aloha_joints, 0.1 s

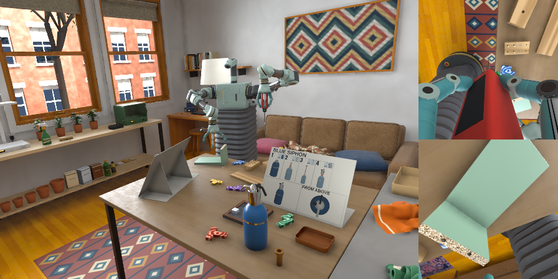R joints 94 0 -117 70 -97 81 22, 517 31 151, -4 -2 -100, -94 -35 4, 142, tips 0 -96 138, 83 48 138, -83 48 138. L joints 129 63 -110 101 -116 127 9, 419 393 420, 2 2 -100, 96 28 2, 39, tips 0 24 145, 21 -19 145, -28 -6 145. Torso joints 409. Base. Camera 2261 911 705, -85 -45 -26, -45 89 -7
[2.253, 1.094, -1.923, 1.771, -2.030, 2.213, 0.152, 0.27, 0.000, 0.024, 0.145, 0.021, -0.019, 0.145, -0.028, -0.006, 0.145, 1.639, 0.002, -2.040, 1.222, -1.697, 1.412, 0.378, 1.00, 0.000, -0.096, 0.138, 0.083, 0.048, 0.138, -0.083, 0.048, 0.138, 0.409, 0.000, 0.000, 0.000]

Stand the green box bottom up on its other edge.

[2.255, 1.093, -1.923, 1.771, -2.030, 2.216, 0.151, 0.17, 0.000, -0.013, 0.119, -0.022, 0.010, 0.104, 0.022, 0.014, 0.103, 1.636, 0.072, -2.022, 1.284, -1.726, 1.396, 0.821, 1.00, 0.000, -0.096, 0.138, 0.083, 0.048, 0.138, -0.083, 0.048, 0.138, 0.409, 0.000, 0.000, 0.000]
